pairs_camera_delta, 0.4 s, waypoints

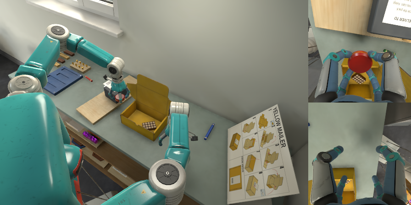R 87 182 868, -3 70 72, -98 11 -15, 99, tips 0 -56 123, 57 0 124, 0 56 123, -56 0 123. L -194 -29 1082, -3 69 72, -24 -71 67, 50, tips 0 34 123, 32 0 123, 0 -30 122, -31 0 123. Base. Camera 1699, 3 -69 -72

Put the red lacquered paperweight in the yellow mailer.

R: position x=+0 y=+0 z=+0 grip=+1 thumb thumb_x=+0 thumb_y=+0 thumb_z=+0 index index_x=+0 index_y=+0 index_z=+0 middle middle_x=+0 middle_y=+0 middle_z=+0 ring ring_x=+0 ring_y=+0 ring_z=+0 | L: position x=+96 y=+55 z=-29 rotation rx=-0.1 ry=-0.5 rz=-0.7 grip=-15 thumb thumb_x=+0 thumb_y=-16 thumb_z=-6 index index_x=-26 index_y=+0 index_z=-10 middle middle_x=+0 middle_y=+19 middle_z=-7 ring ring_x=+25 ring_y=+0 ring_z=-10 | base forward=+0 left=+0 turn_left=+0.0
